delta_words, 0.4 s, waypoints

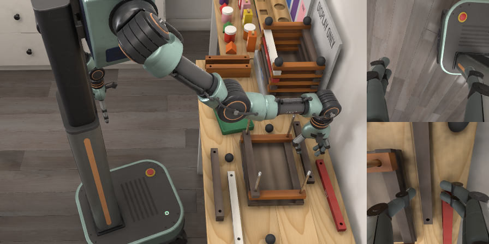R 436 1201 873, -1 100 0, 100 1 2, 42, tips 0 -30 145, 12 29 146, -12 30 147. L -351 1447 1280, 0 100 0, 36 0 -93, 126, tips 0 75 145, 12 -74 147, -12 -74 147. Base. Camera 2044, 1 77 64, 100 -1 0

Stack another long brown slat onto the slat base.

R down 24 ccw 1t500500500i500500500m500500500 L right 0 tipaway 0 B500500500
